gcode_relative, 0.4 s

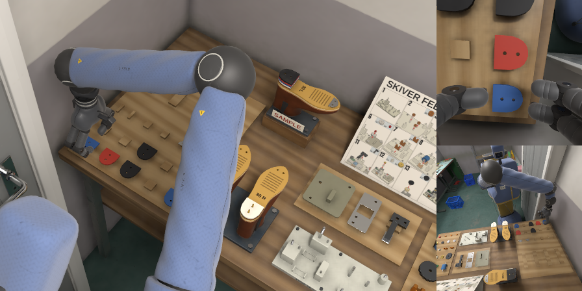R 679 189 65, 0 -1 -100, -96 27 0, 48, tips 0 -36 158, 15 35 160, -15 34 160. Base. Camera -167 -329 1384, 58 10 -81, 28 -96 8

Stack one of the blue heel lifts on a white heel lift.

G91 G1 X6.3 Y27.1 Z-8.3 A0.0 B0.0 C0.0 S48.3
